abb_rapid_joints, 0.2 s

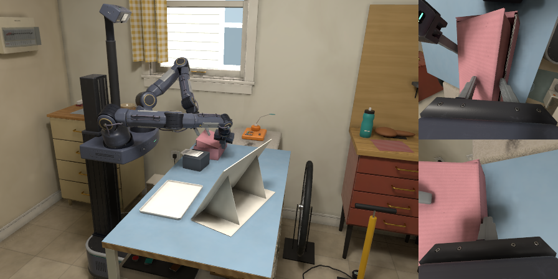R joints -6 91 55 43 -49 65 -50, 575 173 58, -14 50 -86, 99 3 -14, 0. L joints 46 40 51 130 -109 46 -4, 439 223 97, 46 2 -89, -89 -2 -46, 52. Torso joints 563. Base. Camera 1003 -1628 776, -26 90 -34, 96 28 1
T_ROB_R: MoveAbsJ [-5.8,90.6,54.6,43.4,-49.2,65.4,-50.2], vmax, fine, tool0;
T_ROB_R: g_MoveTo 0.0;
T_ROB_L: MoveAbsJ [45.7,40.2,51.2,130.4,-109.1,45.7,-3.9], vmax, fine, tool0;
T_ROB_L: g_MoveTo 52.0;
Set_torso [563.4];
Set_base [0.0,0.0,0.0];

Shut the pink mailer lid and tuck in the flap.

T_ROB_R: MoveAbsJ [-5.9,90.7,54.7,43.3,-49.1,65.5,-50.3], vmax, fine, tool0;
T_ROB_L: MoveAbsJ [43.4,39.2,50.7,125.1,-90.9,46.4,-17.9], vmax, fine, tool0;
T_ROB_L: g_MoveTo 50.1;
Set_base [0.0,0.1,0.0];
